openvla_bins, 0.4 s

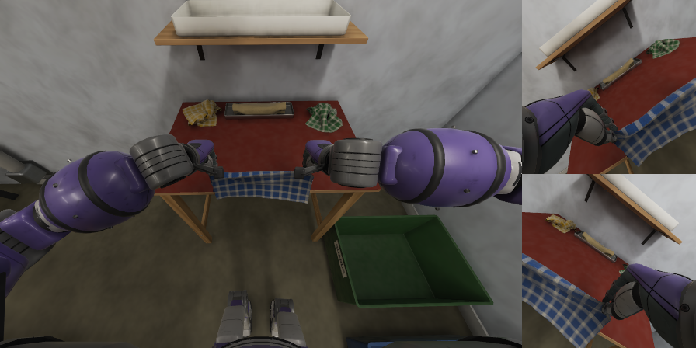R 134 -12 497, 0 50 87, 0 -87 50, 0, tips 16 42 124, 21 56 125, 4 52 125, -13 48 122. L -140 -13 496, 0 50 87, 0 87 -50, 0, tips 15 -38 126, 23 -51 126, 3 -50 126, -13 -47 122. Base. Head 0 54. Camera 569, 0 -59 -81

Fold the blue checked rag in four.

128 128 128 128 128 128 0 128 128 128 128 128 128 128 128 128 128 128 128 128 128 128 128 128 128 0 128 128 128 128 128 128 128 128 128 128 128 128 131 128 128 128 128
